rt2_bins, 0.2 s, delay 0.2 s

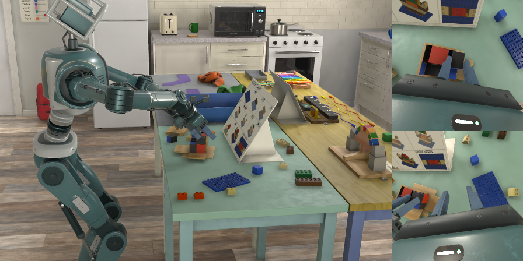R 530 -290 161, 66 13 -74, 19 -98 -1, 42. L 524 -113 96, 62 -21 -76, -33 -95 0, 28. Base. Camera 82 -2049 797, 21 92 -32, 98 -22 1

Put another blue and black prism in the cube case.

0 128 128 128 128 128 128 157 128 129 127 128 128 128 203 128 128 128
